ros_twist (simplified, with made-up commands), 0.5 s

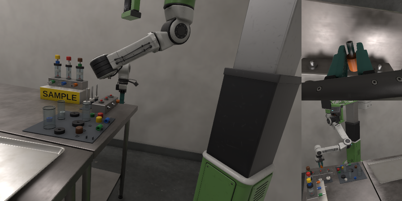R 686 80 68, 0 0 -100, -90 43 0, 22. Base. Camera -314 545 373, 79 -56 -24, -55 -83 12

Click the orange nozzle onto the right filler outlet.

twist: {linear: {x: 0.120, y: -0.106, z: -0.038}, angular: {x: 0.00, y: 0.01, z: -0.45}}
gripper: {position: 0.010}
cmd_vel: {linear: {x: 0.000, y: 0.000}, angular: {z: 0.000}}
